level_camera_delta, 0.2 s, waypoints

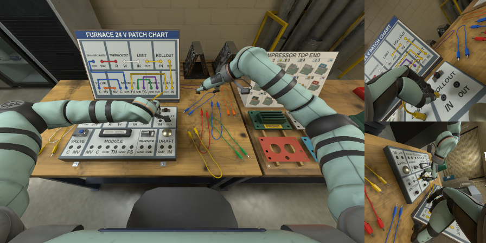R 107 365 417, -4 92 39, -99 0 -11, 36, tips 13 6 95, 13 73 95, 5 37 63. L -119 463 376, -1 99 13, -1 13 -99, 0, tips 15 -25 104, 18 -33 102, 4 -41 105. Base. Head 0 49. Camera 568, 0 81 58, 100 0 0

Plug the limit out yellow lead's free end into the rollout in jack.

R500500500t500500500i500500500m500500500 L499498501492499508501t497487496i499502499m500513492 B500500500 E500499
